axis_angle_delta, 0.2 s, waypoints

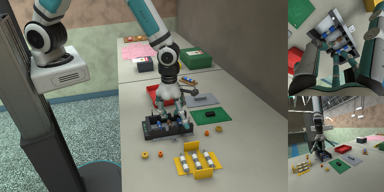R 407 -315 87, 0 0 -100, -94 35 0, 30, tips 0 -25 146, 111 -36 131, 13 18 147, -13 17 147, -113 -37 129. Base. Camera 63 -825 555, 36 77 -52, 88 -47 -9

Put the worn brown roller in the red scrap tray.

position: 0.0 -0.1 -1.9; rotation: 0.08 -0.70 0.71 0.2; gripper: 2.7; thumb: 0.0 0.4 0.0; index: 0.2 -0.1 -0.2; middle: -0.1 0.0 0.0; ring: 0.1 -0.1 0.0; little: 0.0 0.0 0.1
base: 0.0 0.1 0.0
